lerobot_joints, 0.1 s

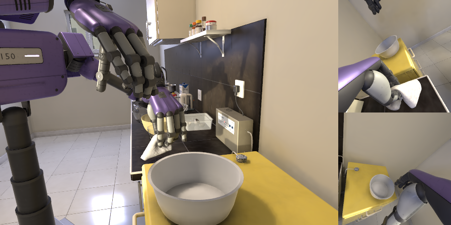R joints 102 13 -79 90 -116 94 -107, 801 30 1294, 0 0 -100, 100 0 0, 168, tips 26 -18 216, 37 182 218, 7 183 219, -22 184 213, -49 181 180. L joints 36 46 -29 120 53 -82 16, 699 316 1008, 0 0 -100, -87 50 0, 13, tips 25 -54 218, 36 -89 220, 7 -98 220, -22 -88 213, -49 -155 191. Torso joints 550. Camera 1265 -392 1367, -57 78 -25, 81 58 -4
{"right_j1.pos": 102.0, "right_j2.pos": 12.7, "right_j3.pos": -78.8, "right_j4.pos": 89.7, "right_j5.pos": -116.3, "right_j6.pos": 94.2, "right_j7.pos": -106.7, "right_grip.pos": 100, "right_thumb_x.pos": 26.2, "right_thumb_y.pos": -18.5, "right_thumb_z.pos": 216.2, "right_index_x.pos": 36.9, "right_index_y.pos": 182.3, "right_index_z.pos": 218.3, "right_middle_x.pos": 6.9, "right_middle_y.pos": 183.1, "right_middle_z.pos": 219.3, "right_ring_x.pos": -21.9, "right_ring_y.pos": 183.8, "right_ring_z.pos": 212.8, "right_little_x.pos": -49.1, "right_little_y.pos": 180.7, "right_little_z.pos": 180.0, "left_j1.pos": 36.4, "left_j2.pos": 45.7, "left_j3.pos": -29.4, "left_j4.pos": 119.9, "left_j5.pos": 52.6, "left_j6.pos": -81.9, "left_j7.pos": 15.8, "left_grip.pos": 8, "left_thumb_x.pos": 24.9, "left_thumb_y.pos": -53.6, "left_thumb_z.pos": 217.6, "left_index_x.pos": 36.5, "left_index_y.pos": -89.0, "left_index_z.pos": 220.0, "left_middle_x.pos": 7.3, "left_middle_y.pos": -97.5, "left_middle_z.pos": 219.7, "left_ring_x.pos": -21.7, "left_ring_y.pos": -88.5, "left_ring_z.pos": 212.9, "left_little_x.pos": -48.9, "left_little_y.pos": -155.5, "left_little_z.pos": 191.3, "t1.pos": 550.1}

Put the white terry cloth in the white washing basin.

{"right_j1.pos": 101.9, "right_j2.pos": 12.8, "right_j3.pos": -78.8, "right_j4.pos": 89.7, "right_j5.pos": -116.3, "right_j6.pos": 94.2, "right_j7.pos": -106.7, "right_grip.pos": 100, "right_thumb_x.pos": 26.1, "right_thumb_y.pos": -18.5, "right_thumb_z.pos": 216.2, "right_index_x.pos": 36.9, "right_index_y.pos": 182.3, "right_index_z.pos": 218.3, "right_middle_x.pos": 6.9, "right_middle_y.pos": 183.1, "right_middle_z.pos": 219.3, "right_ring_x.pos": -22.0, "right_ring_y.pos": 183.8, "right_ring_z.pos": 212.8, "right_little_x.pos": -49.1, "right_little_y.pos": 180.7, "right_little_z.pos": 180.1, "left_j1.pos": 42.4, "left_j2.pos": 43.4, "left_j3.pos": -30.0, "left_j4.pos": 118.5, "left_j5.pos": 54.6, "left_j6.pos": -86.8, "left_j7.pos": 16.8, "left_grip.pos": 0, "left_thumb_x.pos": 29.2, "left_thumb_y.pos": -81.8, "left_thumb_z.pos": 209.3, "left_index_x.pos": 35.5, "left_index_y.pos": -72.5, "left_index_z.pos": 213.8, "left_middle_x.pos": 7.8, "left_middle_y.pos": -88.3, "left_middle_z.pos": 215.5, "left_ring_x.pos": -21.7, "left_ring_y.pos": -89.0, "left_ring_z.pos": 212.8, "left_little_x.pos": -48.2, "left_little_y.pos": -155.6, "left_little_z.pos": 191.6, "t1.pos": 550.1}
